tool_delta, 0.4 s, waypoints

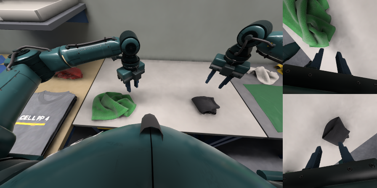R 337 336 327, 1 100 0, 81 -1 -58, 46. L -43 367 329, -2 100 -3, 74 3 67, 35. Base. Head 4 52. Camera 1300, 0 79 62, 100 0 0

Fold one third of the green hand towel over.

R481461507501499514496 L485495534501499471500 B500500500 E499500
